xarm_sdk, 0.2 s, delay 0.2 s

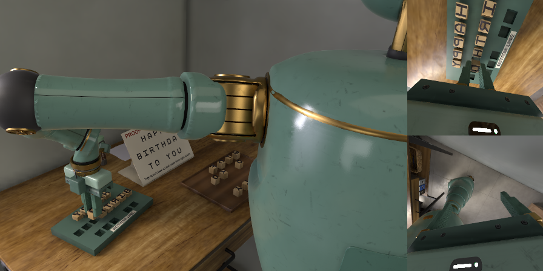R 272 -309 317, 0 0 -100, 0 -100 0, 110. L 175 565 57, 0 0 -100, -42 -91 0, 19. Base. Camera -517 249 643, 89 6 -46, 8 -100 3
right.set_servo_cartesian([271.9, -309.4, 317.0, 180.0, -0.1, -0.1])
right.set_gripper_position(850)
left.set_servo_cartesian([175.4, 564.7, 56.8, -180.0, -0.2, -24.7])
left.set_gripper_position(145)
base.move(0.0, 0.0, 0.0)

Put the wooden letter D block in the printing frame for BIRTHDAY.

right.set_servo_cartesian([272.4, -309.2, 316.8, 180.0, -0.1, -0.1])
left.set_servo_cartesian([176.0, 564.0, 40.7, -180.0, -0.2, -24.7])
left.set_gripper_position(0)
